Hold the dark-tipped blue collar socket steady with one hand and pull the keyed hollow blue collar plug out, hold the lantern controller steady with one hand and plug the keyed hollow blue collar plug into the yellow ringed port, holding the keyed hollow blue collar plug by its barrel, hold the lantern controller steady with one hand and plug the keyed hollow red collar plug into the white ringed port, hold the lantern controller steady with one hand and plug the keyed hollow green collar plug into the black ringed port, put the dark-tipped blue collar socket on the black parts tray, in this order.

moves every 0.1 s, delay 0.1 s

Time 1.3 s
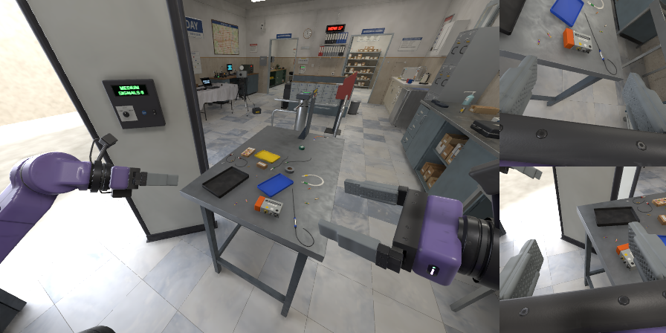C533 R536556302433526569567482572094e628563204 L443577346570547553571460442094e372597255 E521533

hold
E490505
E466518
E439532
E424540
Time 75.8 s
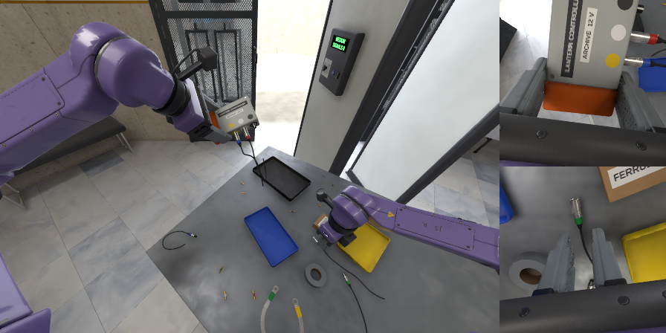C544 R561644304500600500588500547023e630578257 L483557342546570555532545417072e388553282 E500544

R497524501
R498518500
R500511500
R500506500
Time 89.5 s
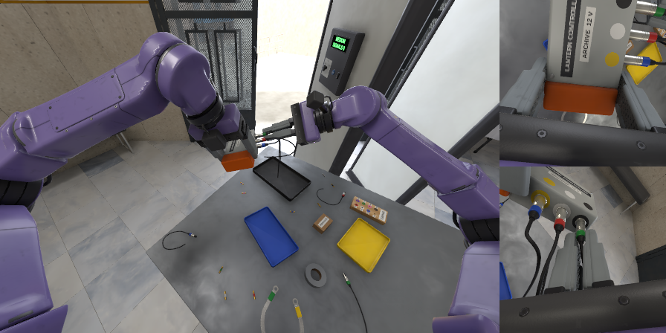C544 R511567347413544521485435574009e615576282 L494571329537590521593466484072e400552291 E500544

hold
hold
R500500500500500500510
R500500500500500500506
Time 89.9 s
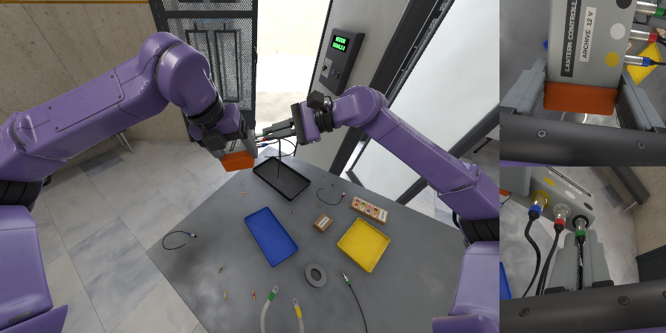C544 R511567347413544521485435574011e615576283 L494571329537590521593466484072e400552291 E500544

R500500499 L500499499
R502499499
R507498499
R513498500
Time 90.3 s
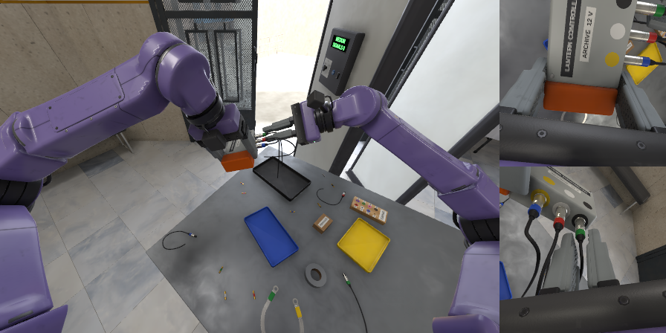C544 R511567347413544521485435574015e615576282 L494571329537590521593466485072e400552291 E500544

R521498502 L500499500
R527500505 L500501501499498500500
R528501507 L497505505496493500500
R525501507 L495510509491486501500
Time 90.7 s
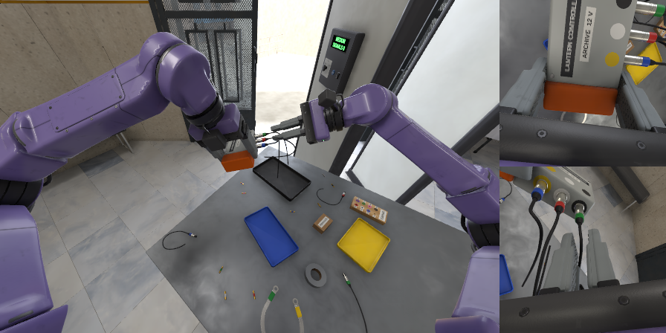C544 R517567348413544521485435574015e617577280 L494571329537591521593466486072e400552291 E500544

R517501505 L491516515486477502500
L488522520481469503500
L485525523480464504500
L483527524479461505500
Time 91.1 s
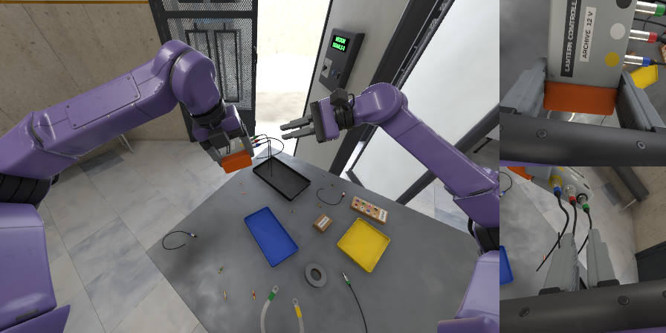C544 R523567349413544521485435574015e619577278 L491577334530594514594468515072e402553293 E500544

L482527524480460506500
L482527523482459507500
L481527523483458508500
L481526522485458509500
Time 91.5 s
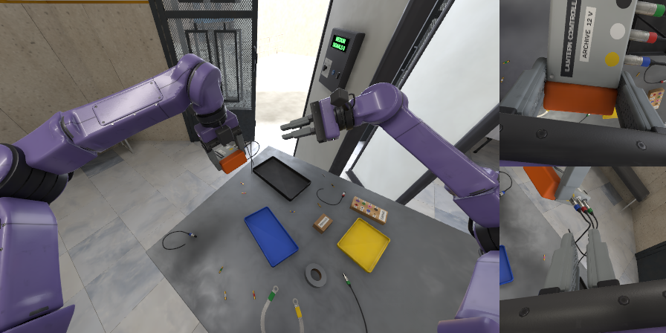C544 R523567349413544521485435574015e619577278 L486586341520598504579482559072e406553295 E500544

L480525522486457510500
L479524522487457511500
L478524521489457512500
L478523521490457512500
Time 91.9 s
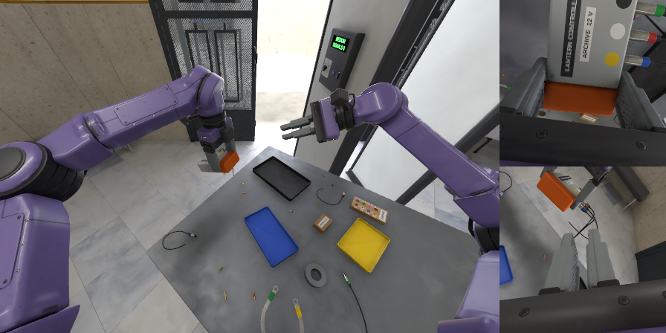C544 R523567349413544521485435574015e619577278 L479594349510599494543501590072e411555298 E500544

L477522521492457513500
L477521521493456514500
L476520520495456514500
L476518520496456515500
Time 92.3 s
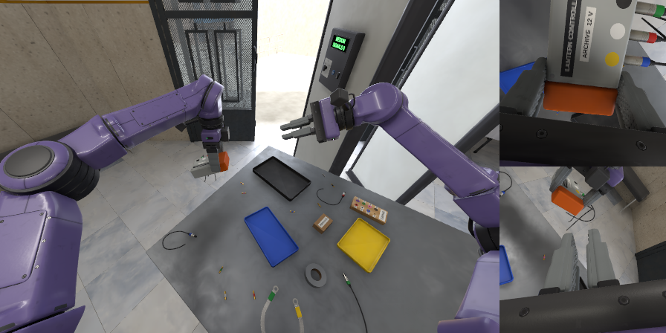C544 R523567349413544521485435574015e619577278 L472601355500599486496514599072e416556301 E500544

L476517520498457515500
L476516520499457516500
L477515519501458516500
L479515517502460515500
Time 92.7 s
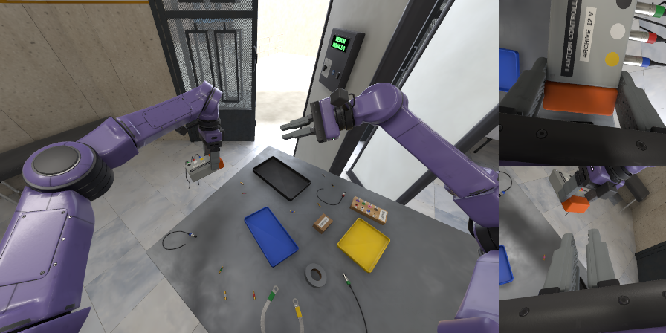C544 R523567349413544521485435574015e619577278 L465607362492598481449512585072e421558303 E500544

L487520512502466513500
L495528505502474510500
L507538497501484506500
L515545491501492503500e497528506
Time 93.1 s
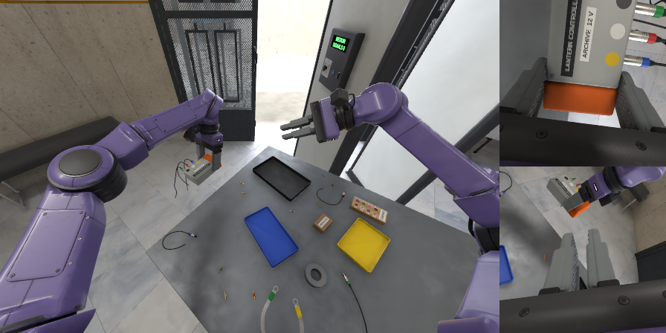C544 R523567349413544521485435574015e619577278 L461614366486597479421501561072e426561305 E500544

L521550487
L523551484
L523549484
L522545485
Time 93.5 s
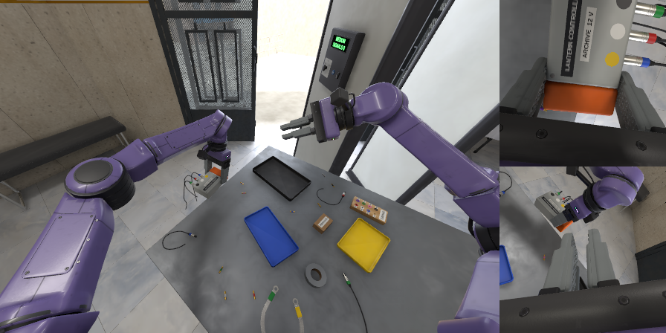C544 R523567349413544521485435574015e619577278 L467630362485597479418500558072e425570306 E500544

L520540487
L517535488
L513528491
L509521493
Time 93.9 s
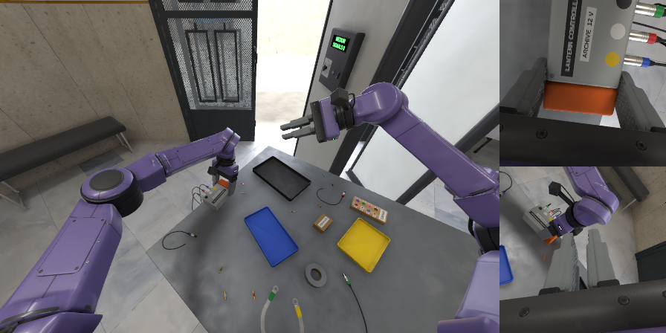C544 R523567349413544521485435574015e619577278 L473643358485597479418500558072e426578307 E500544

L505514496
L503509498
hold
L501501500500500501500
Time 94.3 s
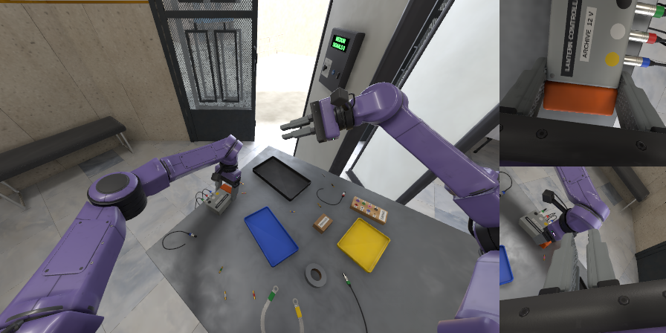C544 R523567349413544521485435574015e619577278 L475648357485597479418500558072e426582307 E500544

hold
L500500500
hold
hold
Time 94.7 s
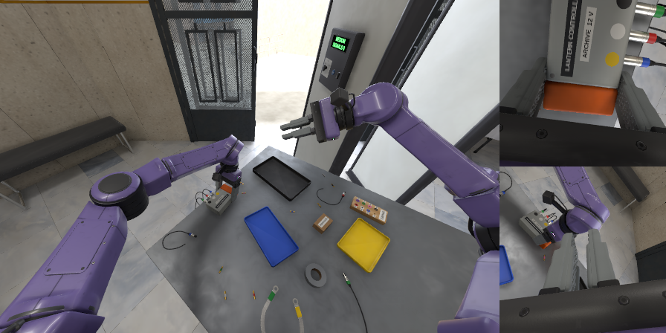C544 R523567349413544521485435574015e619577278 L475648357484597479418499558072e427582307 E500544

hold
L500500500500500500500
R500500500500500500509 L500501500500500500520
R496504497498501499500
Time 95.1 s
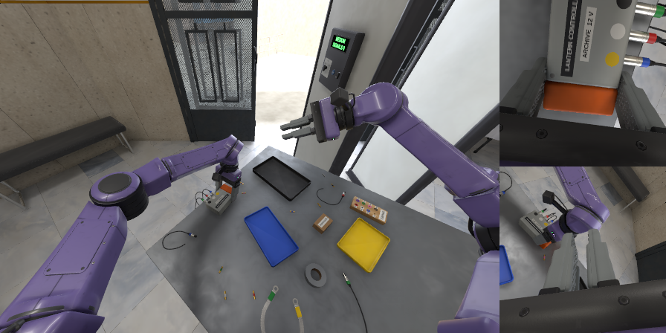C544 R523567349413544521485435574015e619577278 L475648357484597479418499558072e427582307 E500544

R490510493494502498500
R479521486488504495500 L500499500
R467533479481505493500 L500498500
R458543473477508490500 L500493500
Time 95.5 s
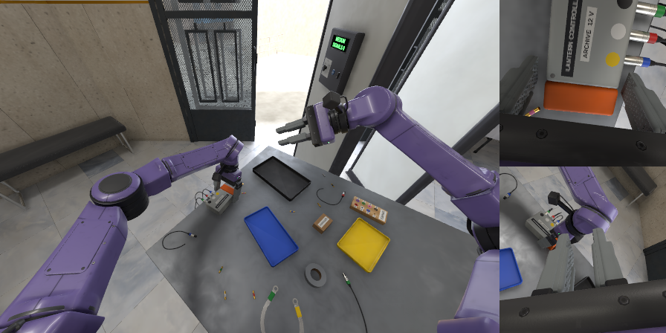C544 R520570347414547520485439578024e618577278 L475648357484596479418499558092e427582307 E500544

R452549469475510489500 L500486501
R450551467475512488500 L501475502
R449552466477513487500 L502464502
R449552466479514487500 L503452503
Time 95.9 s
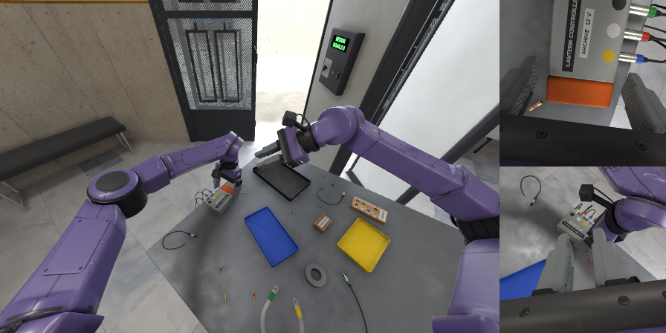C544 R504586338423562513489466594024e614575284 L475643357485597479418499558092e427580307 E500544

R449553466481515487500 L503443503
R449552466483516487500 L498440504
R449552466486517488500e456495529 L490441504
R449551467488517489500e449498529 L474450505500500501500
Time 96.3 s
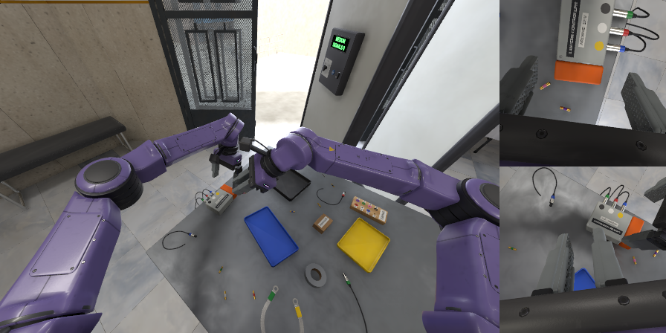C544 R488603327435575510501488599024e604573292 L475626358484597479418499558092e428571307 E500544

R449551467490518490500 L456461505501500501500
R449551468492517491500 L440473505501500502500
R449551469494517491500 L429481504
R454551472495515493500 L423486502
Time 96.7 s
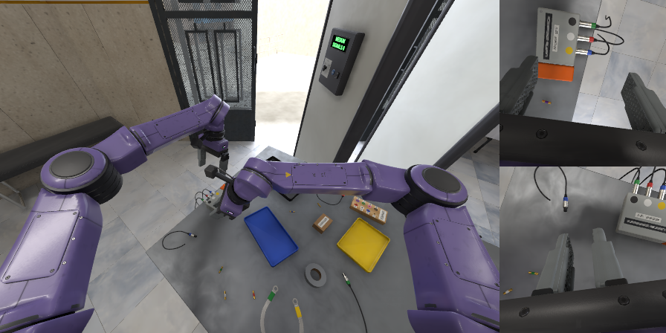C544 R472619317446583512519498598024e587572301 L462614360483597480418498558092e422563304 E500544

R462549477497513495500 L421488500
R474543484498509497500 L423489498
R486535490 L426490496499500499500
R494523495 L437492495
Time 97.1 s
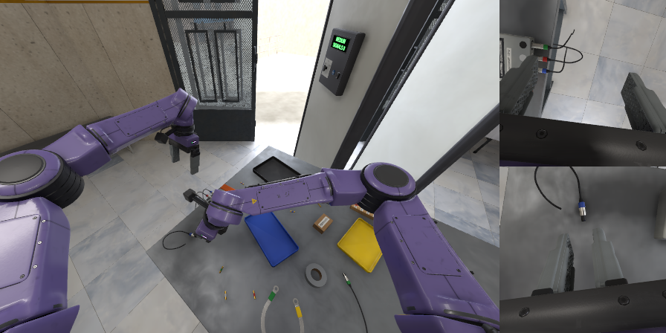C544 R461633311452586515531500595024e571575306 L441611361483597481418497558092e409559299 E500544

R498513498 L451494496499500498500
R499506500 L469497497499500499500
L484498498
hold
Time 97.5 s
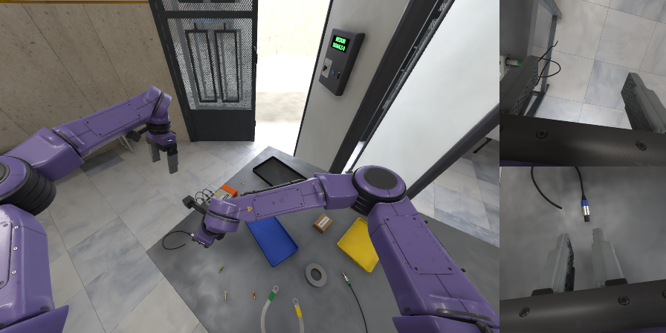C544 R459639310453587516533500595024e568577307 L423609359485597479418500558092e400558293 E500544

hold
hold
R497502501
R492504503
R485509507 L500500500
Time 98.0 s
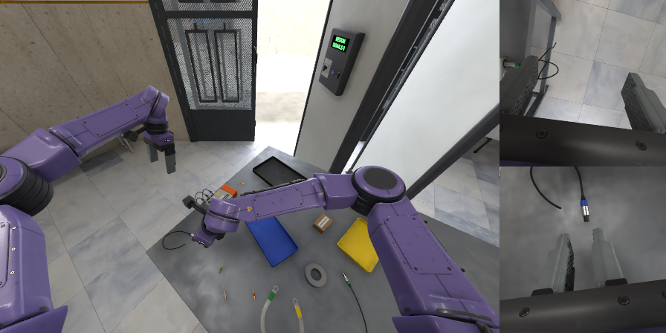C544 R459639310453587516533500595024e567578307 L422608359485597479418500558092e399558293 E500544

R478512511500501500500
R475517512
R475519511
R479521509
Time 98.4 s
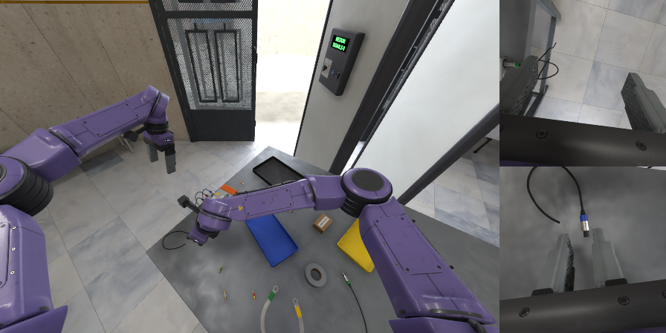C544 R453643313453587516533500594024e561580307 L422608359485597479418499558092e399558293 E500544

R484520507
R490515504
R495510502
R498505501
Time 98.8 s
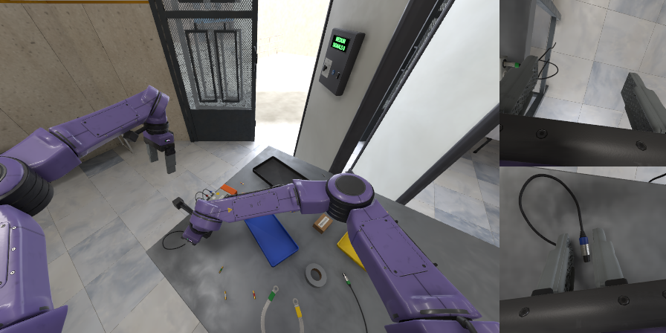C544 R448648315453587516533500594024e555584307 L422609359485597479418500558092e399558293 E500544

hold
hold
hold
R499501500500500500476
hold
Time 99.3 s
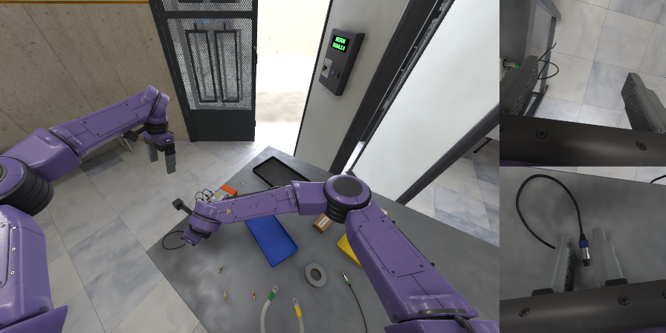C544 R447650316453587516533500594024e555585307 L421608359485597479418499558092e399558293 E500544

hold
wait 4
R500500500
R500497500
R500489500
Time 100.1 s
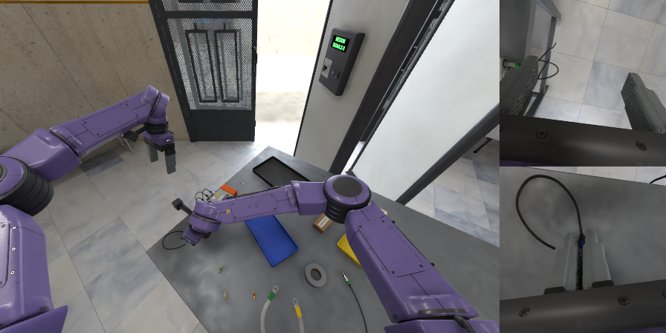C544 R447650316453587517533500594009e555585307 L421608359485597479418500558092e399558293 E500544

R500478500
R500462500
R501448500
R502436501
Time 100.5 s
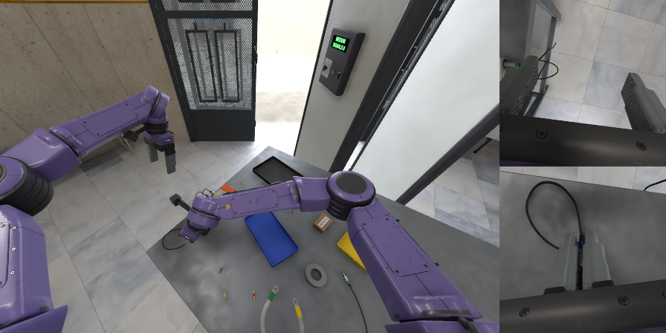C544 R447643316453587517533500594009e555582307 L422608359485597479418500558092e399558293 E500544

R504431501
R510429503
R518428506
R526429511
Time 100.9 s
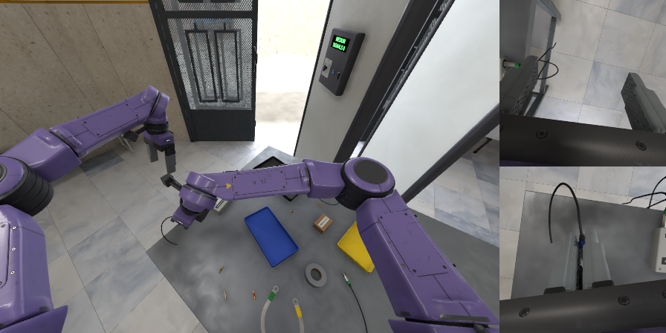C544 R449621316453587517534500594009e558571306 L422609359485597479418500558092e399558293 E500544

R533432515500500500500
R538439523500502500500
R542449532499504500500
R546463545499507499500
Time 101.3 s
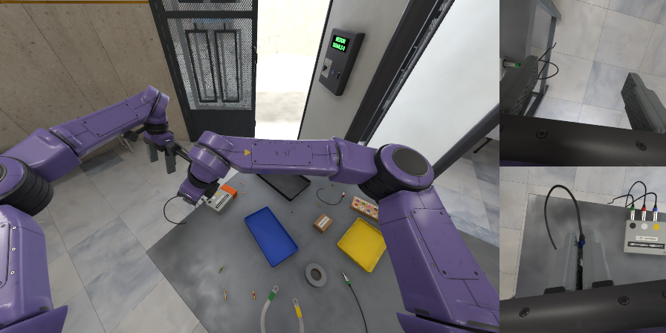C544 R457602321453587517534500594009e566561304 L422608359485597479418500558092e399558293 E500544

R549476555498509499500
R552487561498511499500
R555494563499512500500
R557499563500513500500
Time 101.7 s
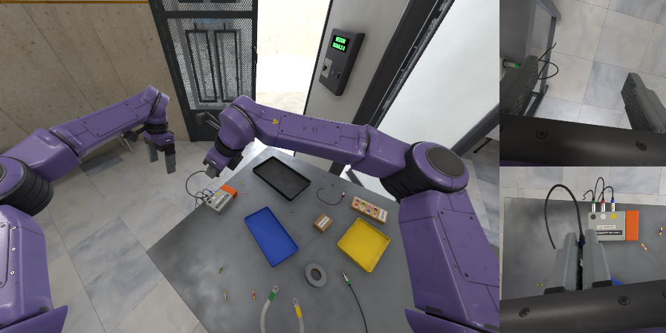C544 R472593336455587519542501591009e576558302 L422608359485597479418500558092e399558293 E500544

R559503562500513500500
R560506561500513500500
R562509559500512500500
R563512557500512500500
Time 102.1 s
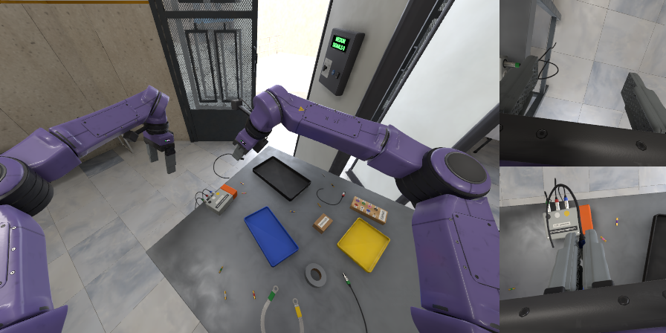C544 R492593358458587525555502583009e585560300 L422608359485597479418500558092e399558293 E500544

R564515555501512499500
R565517553501512499500
R565520551501512499500
R563525546501512500500
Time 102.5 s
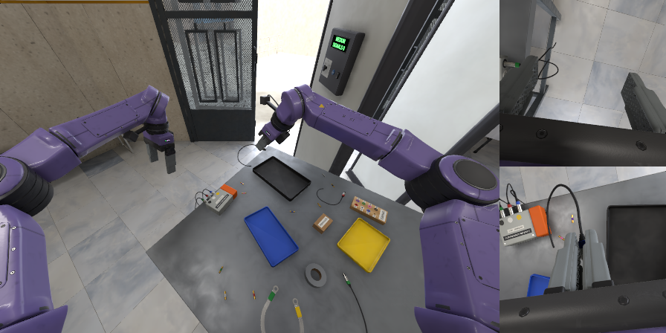C544 R512598375462587531565502576009e590563298 L421608359485597479418500558092e399558293 E500544

R559530541502511500500
R548539530502509500500e513523498
R537548519501506499500e512526498
R525554505
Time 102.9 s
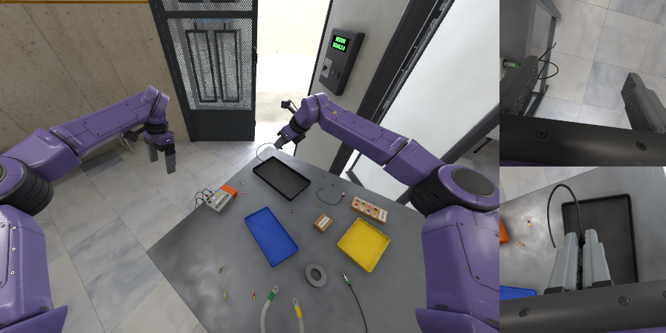C544 R530608387465587536573501568009e594568298 L421608359485597479418500558092e399558293 E500544

R519556495
R517554486
R518551481
R519548479
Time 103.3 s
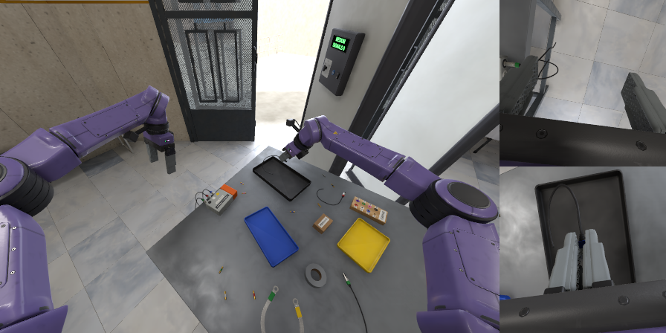C544 R537625386467587537575500567009e600577296 L422609359485597479418500558092e399558293 E500544

R519546478
R517542480
R515539483
R511533487
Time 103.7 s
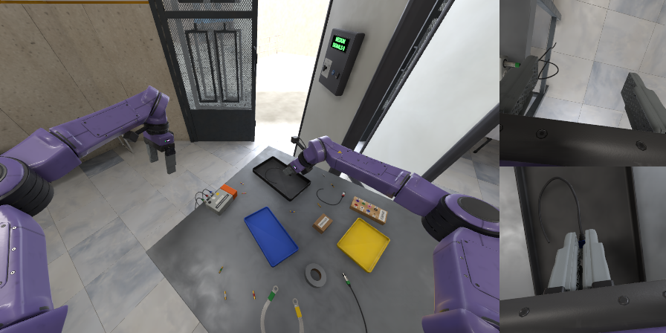C544 R542640379467587537575500567009e607583290 L421609359485597479418500558092e399558293 E500544

R507526491
R504518495
R502511497
R501506499
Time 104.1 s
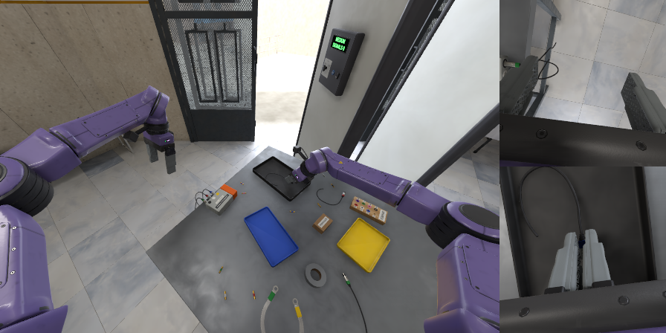C544 R545648377467587537575500567009e609586288 L421609359485597479418500558092e399558293 E500544

hold
hold
hold
hold
R500500500500501500519
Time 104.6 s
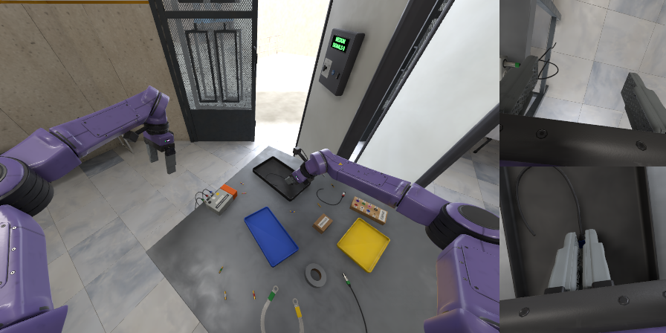C544 R545649376467587537575500567009e610587288 L422609359485597479418500558092e399558293 E500544

hold
hold
hold
hold
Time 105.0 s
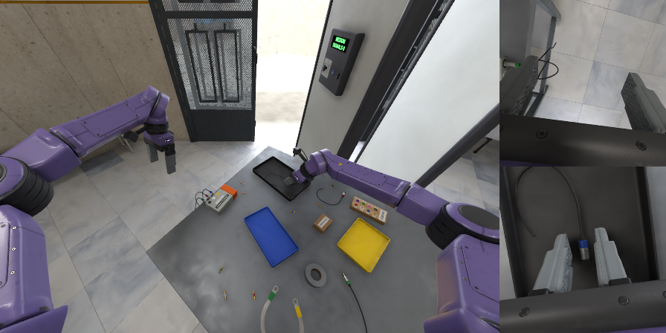C544 R545649376467587537575500566028e610587288 L422609359485597479418500558092e399558293 E500544

hold
R500497499
R500493499
R500485499
R501474499
R503462497
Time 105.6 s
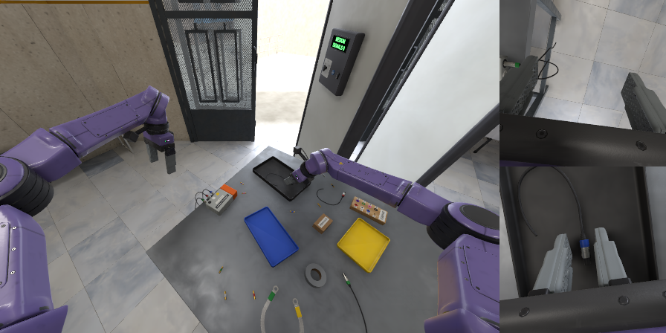C544 R545647376467587537575500566028e610586288 L421609359485597479418500558092e399558293 E500544

R505452495
R506445493
R507442492
R507448492500499500500
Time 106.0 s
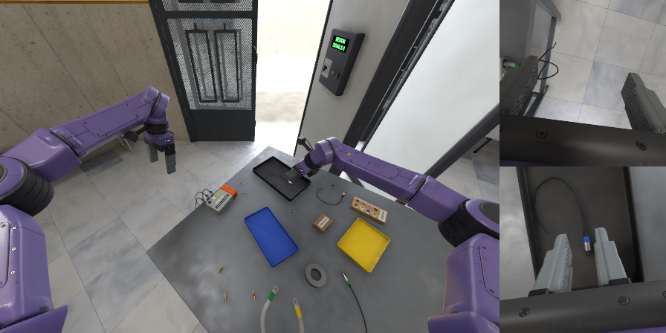C544 R546634375467587537575500566028e612580286 L422609359485597479418500558092e399558293 E500544

R505458493e505487494
R504472495e504494495
R502484498
R501493499
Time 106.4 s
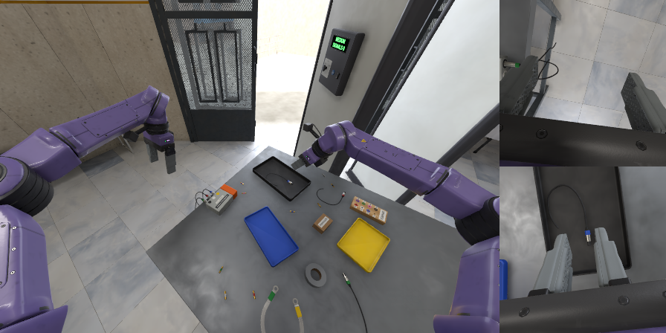C544 R548620373467587537575500566028e614575284 L422609359485597479418500558092e399558293 E500544

hold
hold
hold
hold
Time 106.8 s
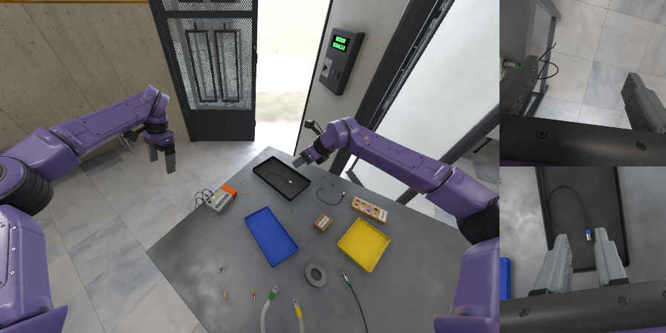C544 R548617373467587537575500566028e614575283 L421608359485597479418500558092e399558293 E500544

hold
hold
hold
hold
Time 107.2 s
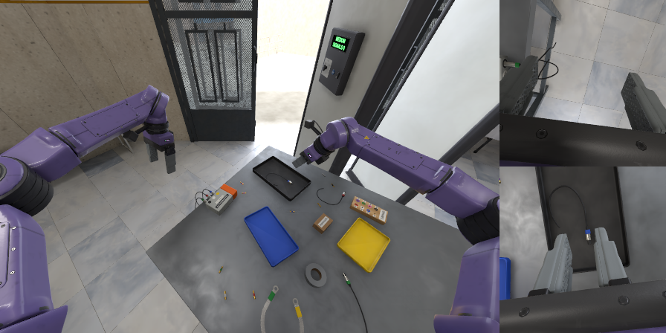C544 R548617373467587537575500566028e614575283 L422608359485597479418500558092e399558293 E500544

hold
hold
hold
hold
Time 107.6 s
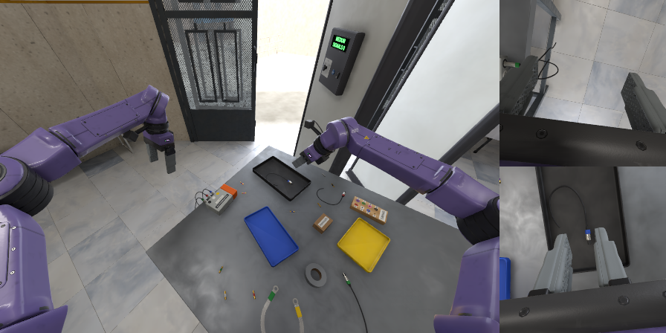C544 R548617373467587537575500566028e614575283 L422608359485597479418500558092e399558293 E500544

done
